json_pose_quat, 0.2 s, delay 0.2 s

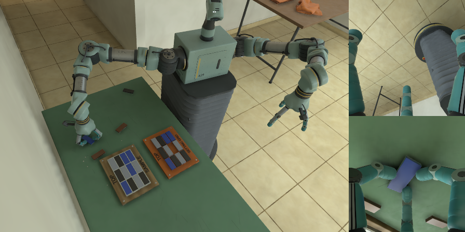R 137 -669 802, 0 0 -100, -57 82 0, 33, tips 0 -26 133, 20 13 132, -20 12 133. L 533 129 1077, 0 0 -100, 0 -100 0, 142, tips 0 82 147, 71 -41 147, -71 -41 147. Base. Camera 910 -632 1830, -56 32 -76, 41 91 8
{"right": {"position": [0.137, -0.669, 0.802], "rotation": [0.000, 0.299, -0.954, 0.001], "gripper": 0.033, "thumb": [0.000, -0.026, 0.133], "index": [0.020, 0.013, 0.132], "middle": [-0.020, 0.012, 0.133]}, "left": {"position": [0.533, 0.129, 1.077], "rotation": [0.000, 1.000, 0.000, -0.001], "gripper": 0.142, "thumb": [0.000, 0.082, 0.147], "index": [0.071, -0.041, 0.147], "middle": [-0.071, -0.041, 0.147]}, "base": [0.000, 0.000, 0.000]}

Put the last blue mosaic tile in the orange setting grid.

{"right": {"position": [0.138, -0.669, 0.805], "gripper": 0.016, "thumb": [0.000, -0.022, 0.131], "index": [0.019, 0.011, 0.131], "middle": [-0.017, 0.010, 0.130]}}
